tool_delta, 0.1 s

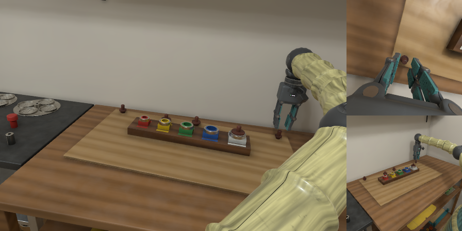R 436 384 828, 0 100 0, -98 0 22, 30. Base. Camera 461, 3 42 91, 100 -7 0

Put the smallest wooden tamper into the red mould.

R500500504500500500500
